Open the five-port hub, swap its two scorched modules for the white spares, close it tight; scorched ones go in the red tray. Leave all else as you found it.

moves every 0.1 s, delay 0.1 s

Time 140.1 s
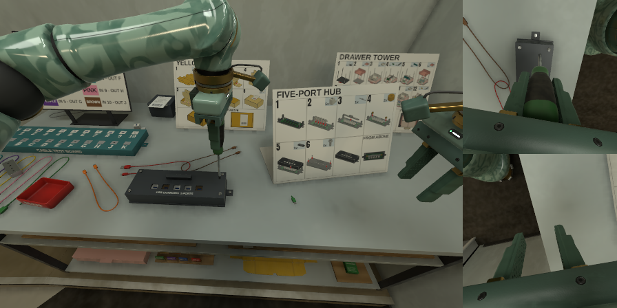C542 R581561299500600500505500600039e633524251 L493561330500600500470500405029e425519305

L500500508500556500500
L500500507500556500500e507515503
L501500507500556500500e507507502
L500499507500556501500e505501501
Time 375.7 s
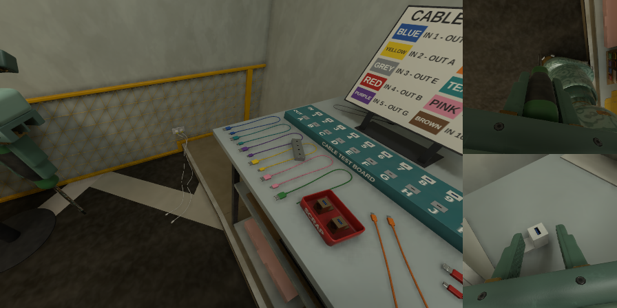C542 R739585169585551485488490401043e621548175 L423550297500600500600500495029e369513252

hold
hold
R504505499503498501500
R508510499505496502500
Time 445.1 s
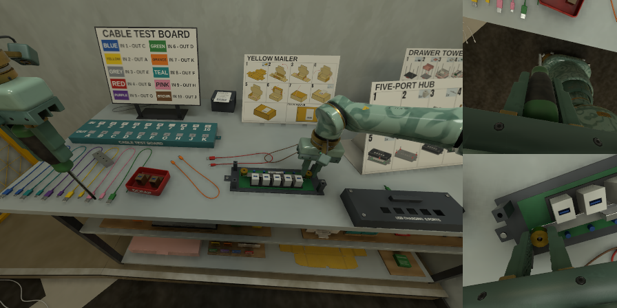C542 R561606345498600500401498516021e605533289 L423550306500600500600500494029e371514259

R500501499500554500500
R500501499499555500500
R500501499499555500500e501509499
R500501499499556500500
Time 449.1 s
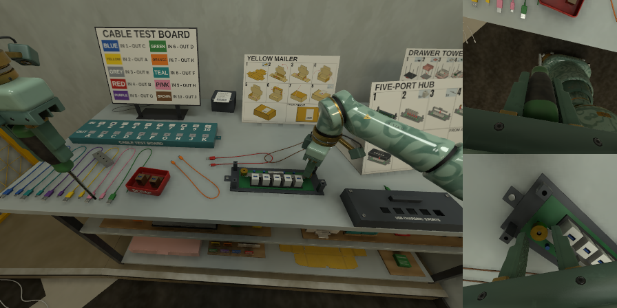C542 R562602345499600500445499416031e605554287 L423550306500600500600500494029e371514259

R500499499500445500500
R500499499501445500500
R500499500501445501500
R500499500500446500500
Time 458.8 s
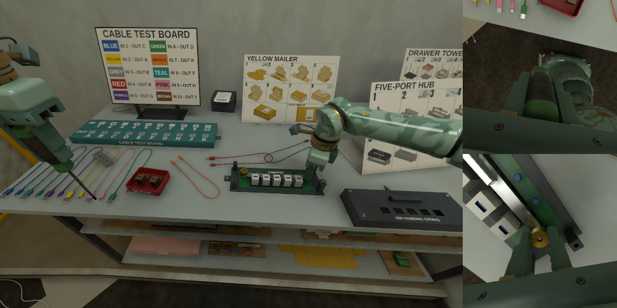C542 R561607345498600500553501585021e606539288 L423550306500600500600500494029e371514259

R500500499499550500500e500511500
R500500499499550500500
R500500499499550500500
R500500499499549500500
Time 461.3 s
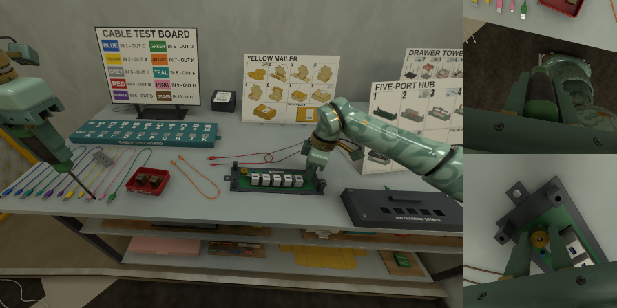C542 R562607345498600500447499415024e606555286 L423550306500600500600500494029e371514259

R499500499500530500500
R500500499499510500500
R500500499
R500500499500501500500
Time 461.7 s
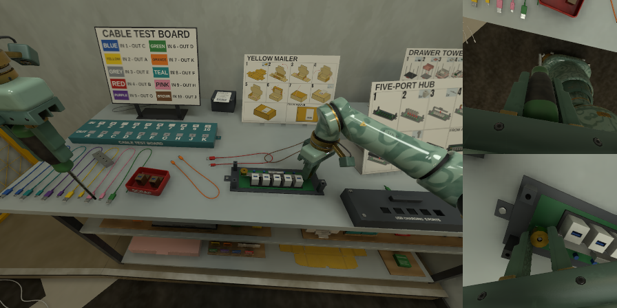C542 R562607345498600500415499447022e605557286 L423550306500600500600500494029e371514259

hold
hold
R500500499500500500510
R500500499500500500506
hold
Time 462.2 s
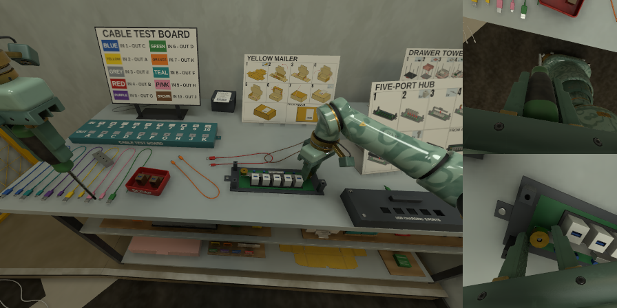C542 R562607345498600500415499447031e605558286 L423550306500600500600500494029e371514259

hold
R500497500
R500485500
R499475499500496500500
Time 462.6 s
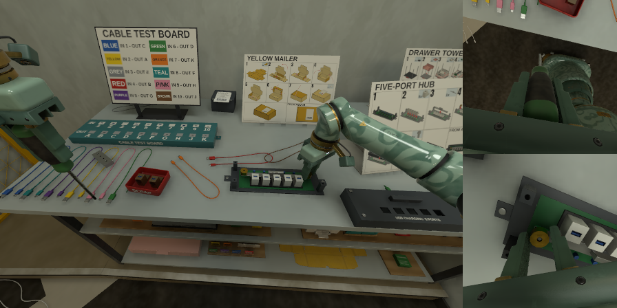C542 R562606345498600500415499447027e605557286 L423550306500600500600500494029e371514259

R495478499500476500500
R490485500500455500500
R486491501500446500500
R484494501501444500500
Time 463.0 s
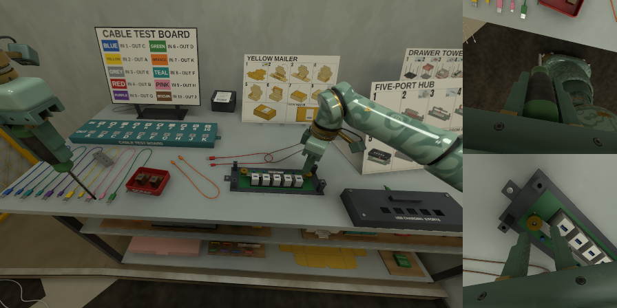C542 R558597345498600500448499415027e605550288 L423550306500600500600500494029e371514259

R483495500501444500500
R483496500500445500500
R483497501500444500500
R483498501501444500503
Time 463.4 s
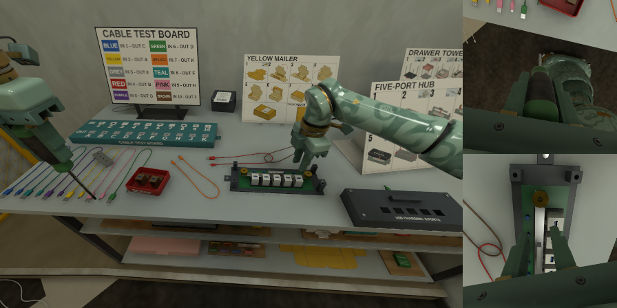C542 R551595345499600500531500405027e601544292 L423550306500600500600500494029e371514259

R483498500501445500500
R483499500500445500500
R483499501500444500500
R483499501501444500500
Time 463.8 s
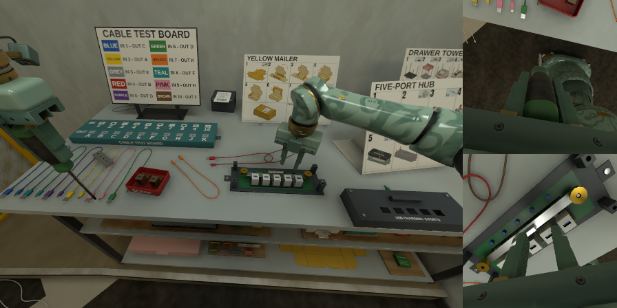C542 R543595346499600500592501462030e596540295 L423550306500600500600500494029e371514259

R483499500501444500500e489495505
R483499500500444500500
R483499500500444500500
R483499501500444500500
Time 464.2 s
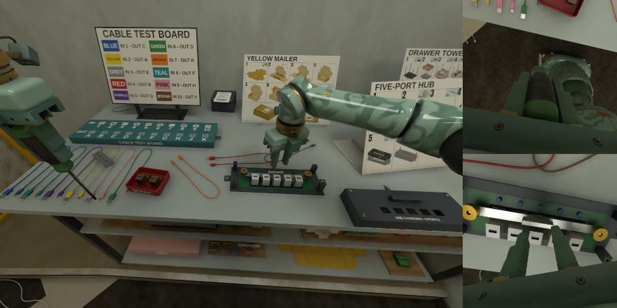C542 R535595346499600500589501545030e590537297 L423550306500600500600500494029e371514259

R483499501500444500500
R483499500500445500500
R483499500500444500500
R483500501500444500500
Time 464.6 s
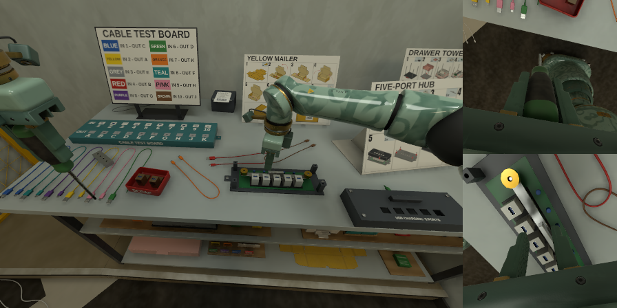C542 R528595346500600500524500597030e584533300 L423550306500600500600500494029e371514259

R483500501500444500500
R483500500500444500500
R483501500500444500500
R483501501500444500500
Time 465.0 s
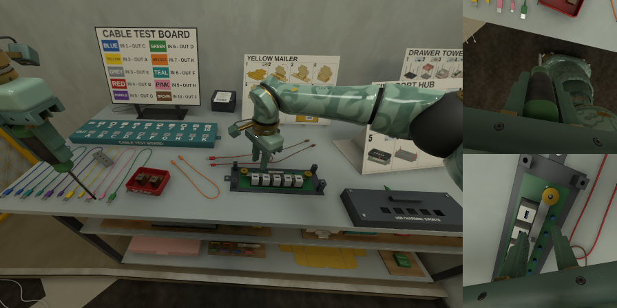C542 R520595347500600500441500581030e576530301 L423550306500600500600500494029e371514259

R484501501500444500500
R483503500500443500500
R484506500500444500500e485504502
R487507500500448499500e487506502
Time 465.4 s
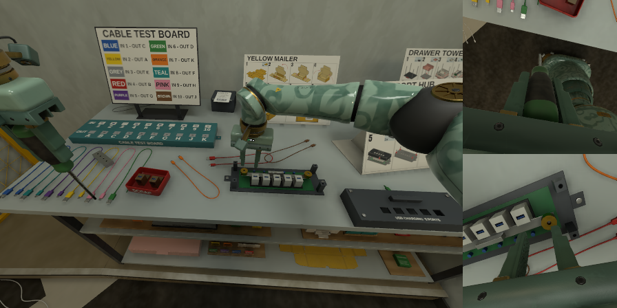C542 R512597347500600500400500508030e569529302 L423550306500600500600500494029e371514259

R493504500500468500500e493503501
R498501500500489500500
hold
hold
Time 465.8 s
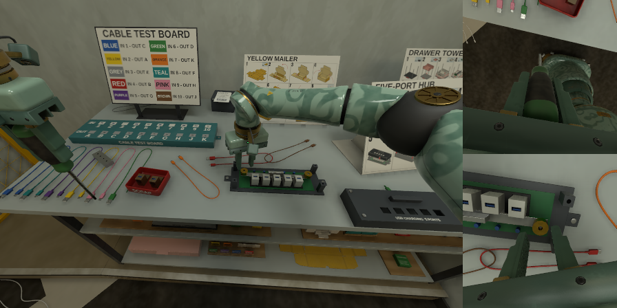C542 R510599347500600500405500469030e565530303 L423550306500600500600500494029e371514259

R500511499
R500521498
R500518498
R500509499
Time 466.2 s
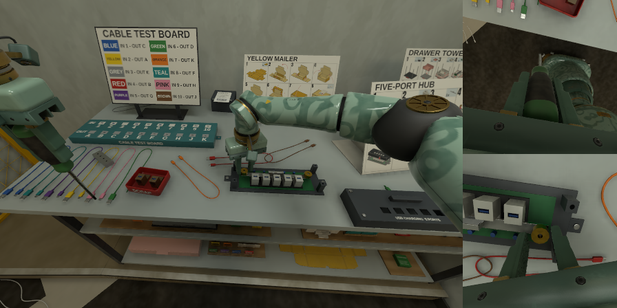C542 R510604347500600500405500469030e565533303 L423550306500600500600500494029e371514259

hold
hold
R500500500500500500470
hold
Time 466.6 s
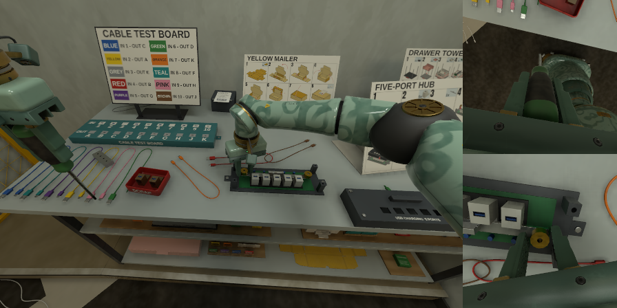C542 R510606347500600500405500469028e565534303 L423550306500600500600500494029e371514259

hold
hold
R500500499500504500500
R500500499500524500500
R500500499500544500500
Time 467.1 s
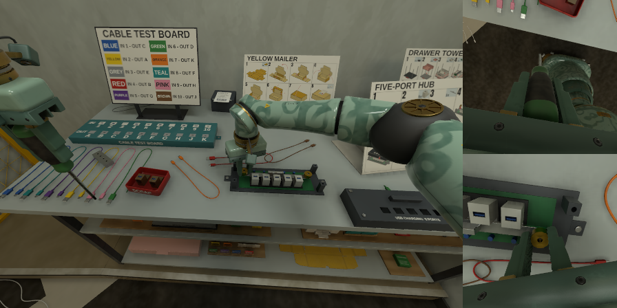C542 R510606347500600500404500471021e565534303 L423550306500600500600500494029e371514259

R500500499500552501500
R500500499501555501500
R500500499501555500500
R500500499500555500500
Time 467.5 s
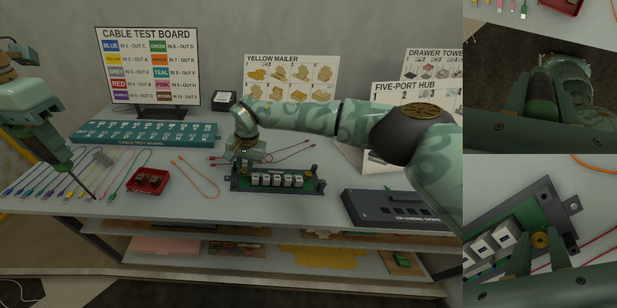C542 R509606347500600500410500543021e565536303 L423550306500600500600500494029e371514259

R500500499500555501500
R500500499501555501500
R500500499501555500500e503509499
R500500499501554500500
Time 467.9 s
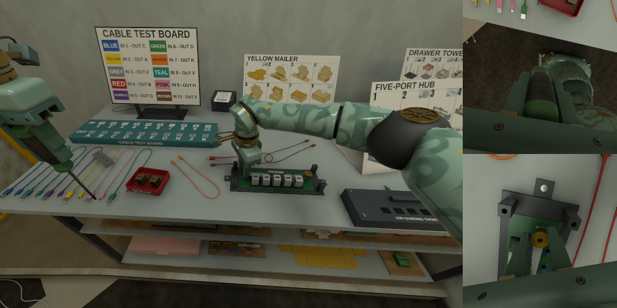C542 R509606347500600500473500596021e566538303 L423550306500600500600500494029e371514259

R500500498501554500500
R500500498501555500500
R500500498501555501500
R500500498501555501500
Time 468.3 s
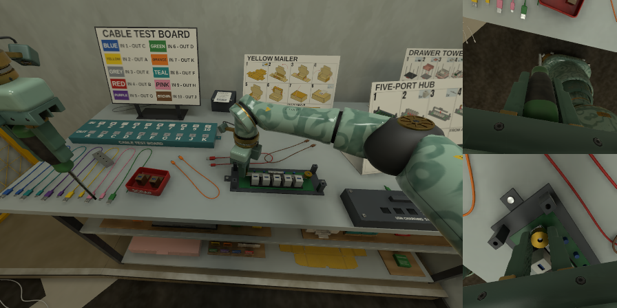C542 R509606347500600500553500585021e566541303 L423550306500600500600500494029e371514259

R500500498500555500500
R500500498500555500500
R500500497500554500500
R500500497500554501500e501512499
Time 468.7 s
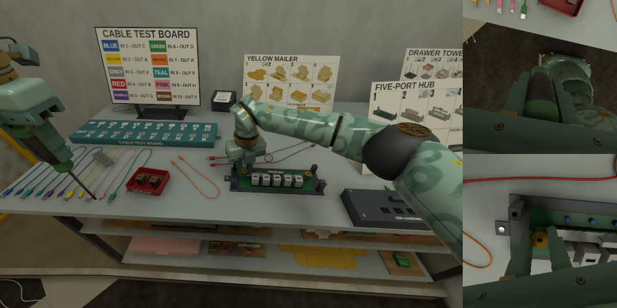C542 R510606347500600500599500517021e566544303 L423550306500600500600500494029e371514259

R499500497500555501500
R499500497500555501500
R499500497500555500500
R499500497500554500500
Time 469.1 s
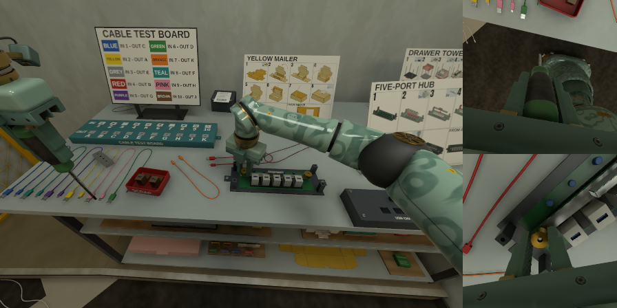C542 R510606347500600500578500438021e566549302 L423550306500600500600500494029e371514259

R499500498500555501500
R499500498501555501500
R498500498501554501500
R498500498500555501500e500503500
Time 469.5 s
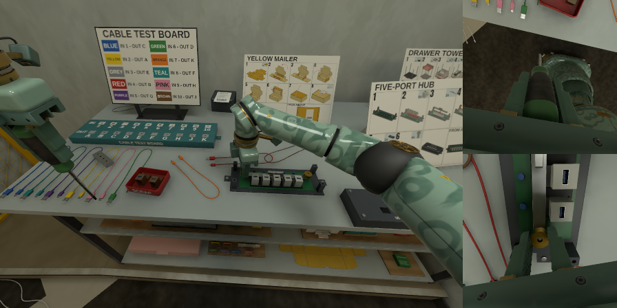C542 R510606347500600500507500400021e566552302 L423550306500600500600500494029e371514259

R498500498500555501500
R499500498501553501500
R499500498501547501500
R498499498500541500500
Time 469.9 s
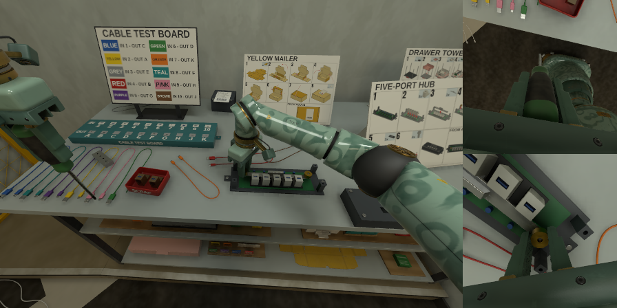C542 R510606347500600500431500428021e566554301 L423550306500600500600500494029e371514259

R498499498500534500500e492520495
R498499498500520500500
R498499498500507501500
hold
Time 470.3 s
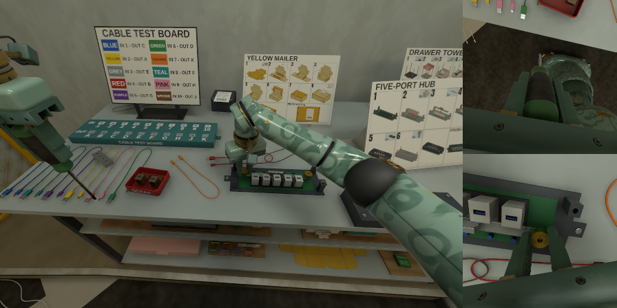C542 R510606347500600500405500468021e564560300 L423550306500600500600500494029e371514259

hold
R498499498500500501510
R498499498500500501506
R499499499
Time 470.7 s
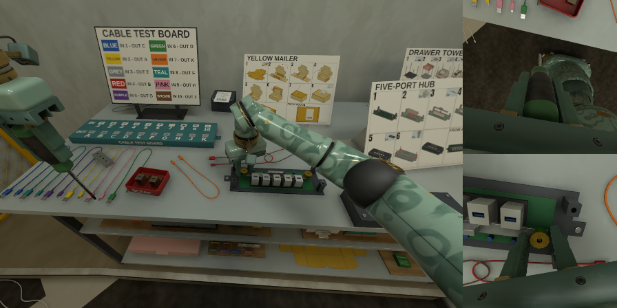C542 R510606347500600500405500470031e564560300 L423550306500600500600500494029e371514259

hold
R500498500500500500500
R500492499
R500487499500495500504
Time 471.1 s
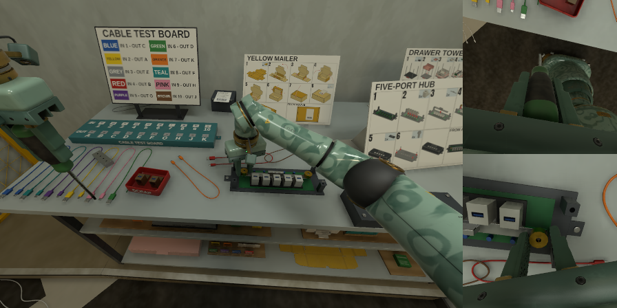C542 R509605347500600500405500470027e564560300 L423550306500600500600500494029e371514259

R500489500500474500500
R501495500500454500500
R501498500500447500500e506481504
R501499500500446500500
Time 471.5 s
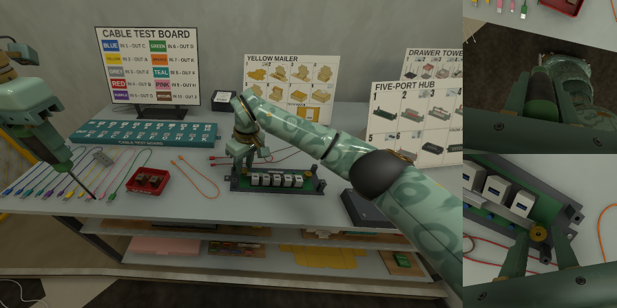C542 R509602347500600500430500429031e565556301 L423550306500600500600500494029e371514259

R501499500500446500500
R500500499500446500500
R500499499500446499500
R500499499500446499500
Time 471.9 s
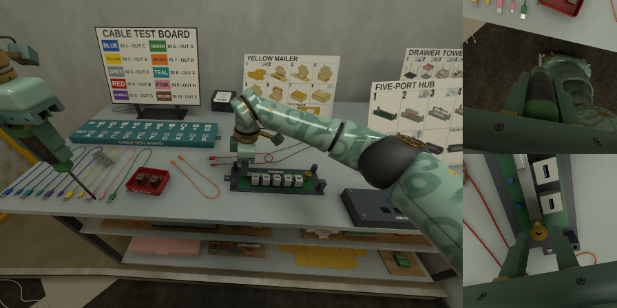C542 R510602347500600500505500400031e567549302 L423550306500600500600500494029e371514259

R500499500499446500500
R501499500499446500500
R500499500500445500500
R500499500500446500500
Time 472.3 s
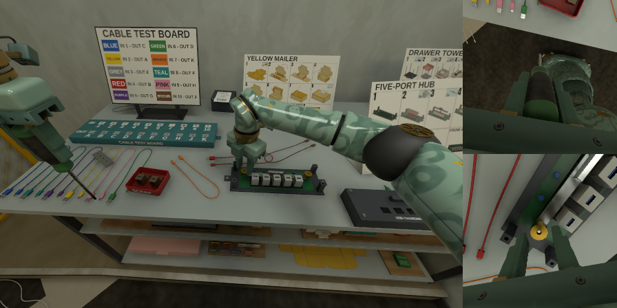C542 R510602347500600500578500437031e567544303 L423550306500600500600500494029e371514259

R500499499500446500500
R500499499500445500500
R501500500500445500500
R500499500500446500500
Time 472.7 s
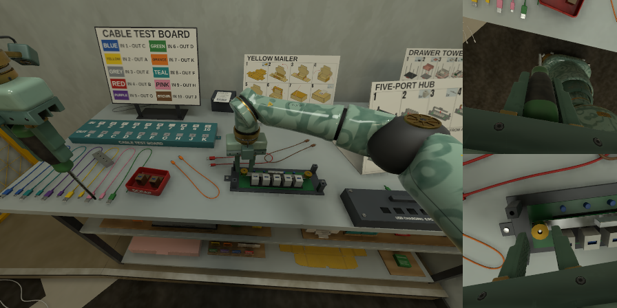C542 R509602347500600500599500516031e567540303 L423550306500600500600500494029e371514259

R500499499500446500500
R500499499500446500500
R501499500499446499500
R500500500499446499500e498496499
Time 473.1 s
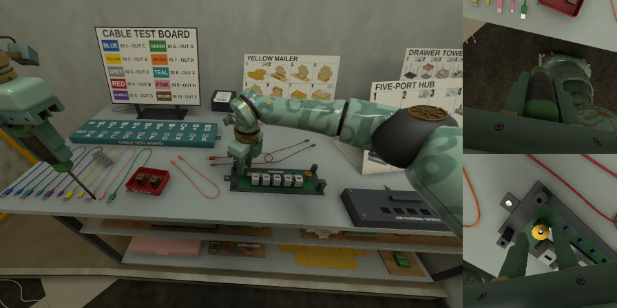C542 R509602347500600500554500584031e567537303 L423550306500600500600500494029e371514259

R500500499500446500500
R500499499500445500500
R500499500500446500500
R500499500499446500500
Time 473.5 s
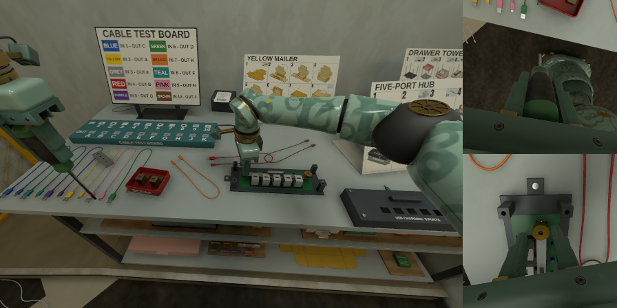C542 R509602347500600500474500597031e566535303 L423550306500600500600500494029e371514259

R500499500499446500500
R500499499500446500500
R501500499500446500500
R501500500500446499500
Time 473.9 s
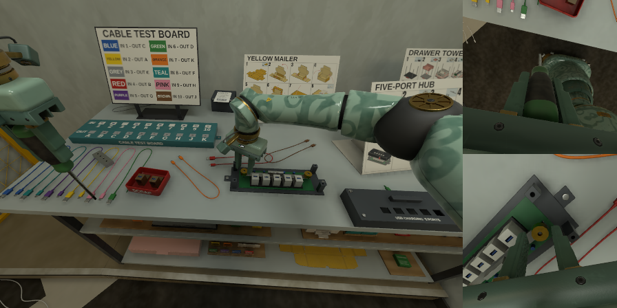C542 R509602347499600500411499546031e565532303 L423550306500600500600500494029e371514259

R500499500500445499500
R500500499499451500500
R500506499499471500500
R500511500500491500500
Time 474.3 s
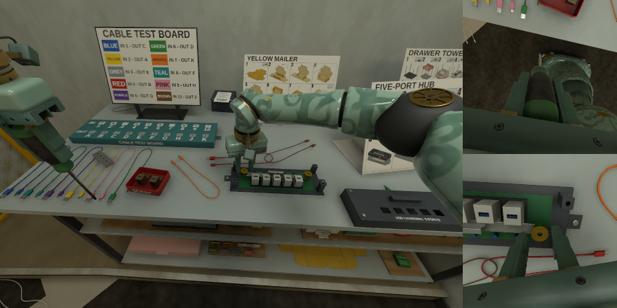C542 R510603347500600500404500472031e565531303 L423550306500600500600500494029e371514259

R500510500
R500505499500501500469
R500501499
hold
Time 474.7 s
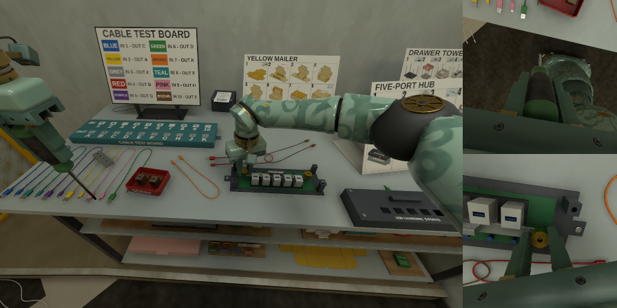C542 R509606347500600500405500470022e564533303 L423550306500600500600500494029e371514259

hold
R500500499500505500500
R500500499501525500500e503505500
R500500499501546500500
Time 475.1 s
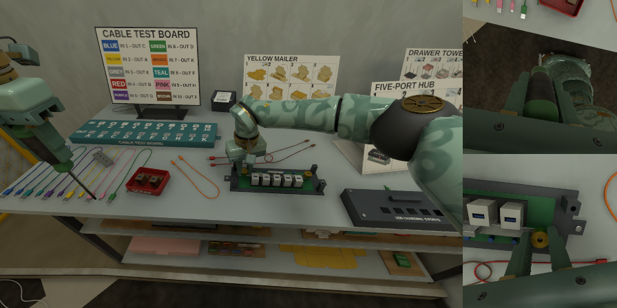C542 R509606347500600500403500478021e564533303 L423550306500600500600500494029e371514259

R500500499500554500500
R500500499500555501500
R500500499501555501500
R500500499501555500500
